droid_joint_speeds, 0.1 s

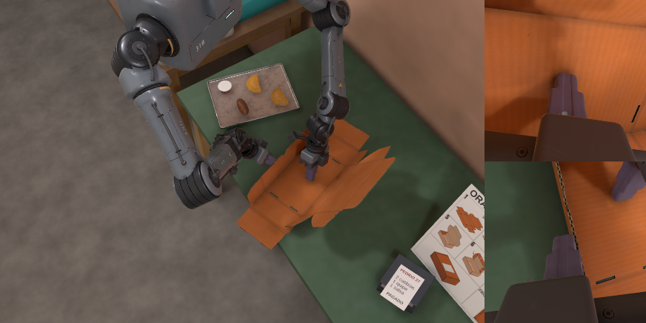R joints 60 27 -137 110 11 -46 45, 268 -22 73, 33 43 -84, 94 -17 28, 0. L joints 41 23 -86 77 -42 -26 114, 391 25 16, 6 -32 -94, -15 -94 31, 0. Torso joints 587. Base. Camera 823 -812 1618, -35 40 -85, 82 57 -7

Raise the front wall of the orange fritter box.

[-0.19, 0.18, 0.43, -0.21, -0.31, 0.24, -0.14, 0.98, -0.01, -0.01, -0.01, -0.04, 0.02, 0.01, -0.02, 1.00, 0.009, 0.000, 0.000, 0.00]
